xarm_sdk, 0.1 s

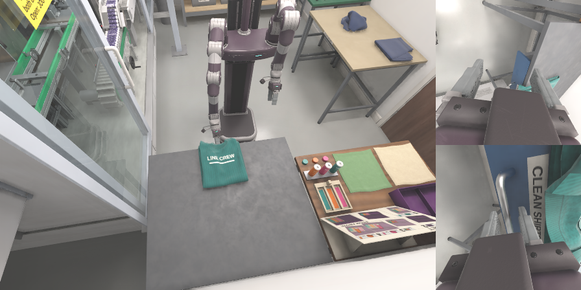R 604 -231 44, 86 8 -50, 50 5 86, 36. L 400 145 259, 50 -6 -87, 87 2 50, 85. Base. Camera 1354 -271 1302, -52 3 -85, 7 100 -1
right.set_servo_cartesian([604.1, -231.2, 44.3, 120.2, 0.0, 95.6])
right.set_gripper_position(323)
left.set_servo_cartesian([400.3, 144.6, 259.0, 150.1, 3.7, 89.1])
left.set_gripper_position(767)
base.move(0.0, 0.0, 0.0)

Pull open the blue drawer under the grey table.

right.set_servo_cartesian([609.1, -230.8, 41.0, 120.2, 0.0, 95.5])
left.set_servo_cartesian([400.2, 144.7, 259.0, 150.1, 3.7, 89.1])
base.move(-0.2, 0.1, 0.0)
